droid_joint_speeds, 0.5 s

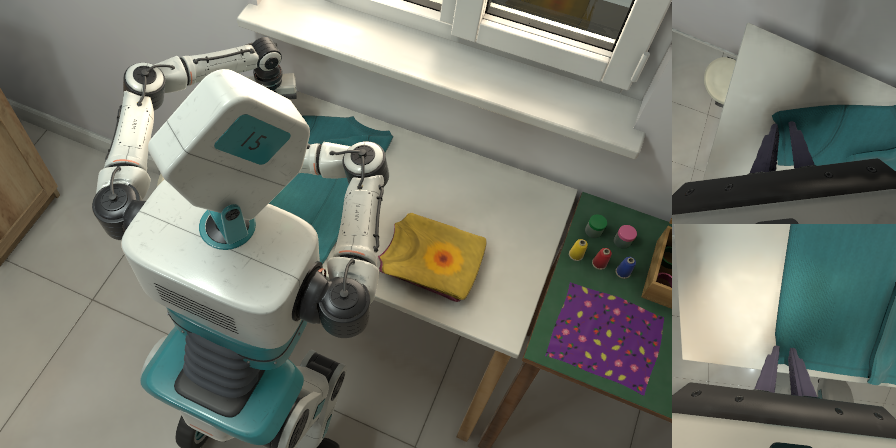R joints 91 -13 -100 93 90 -80 106, 281 138 14, 0 0 -100, 1 -100 0, 18. L joints 93 28 -107 66 99 -77 67, 582 212 15, 1 0 -100, 51 -86 0, 20. Torso joints 279. Base. Camera -466 -485 1541, 47 23 -85, 43 -90 -1

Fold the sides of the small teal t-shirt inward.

[0.00, 0.04, 0.00, 0.06, -0.02, 0.01, 0.02, 0.93, -0.01, -0.04, 0.01, -0.05, 0.01, -0.01, -0.02, 0.94, 0.000, 0.000, 0.000, 0.000]
